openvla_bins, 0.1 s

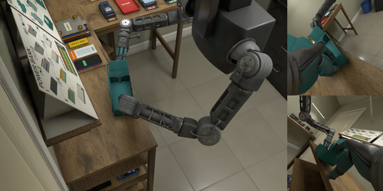R -115 -179 1691, -15 98 13, 0 13 -99, 80, tips 15 -1 125, 23 94 126, 6 95 125, -10 40 66. L -87 75 1539, -16 60 78, 5 80 -60, 4, tips 16 -38 123, 20 -57 124, 4 -57 124, -12 -55 121. Base. Camera 2110, 0 -60 -80

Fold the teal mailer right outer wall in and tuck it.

128 133 120 128 123 125 215 128 128 128 128 128 128 128 128 128 128 128 128 128 128 128 128 128 128 0 128 128 128 128 128 128 128 128 128 128 128 128 128 128 128
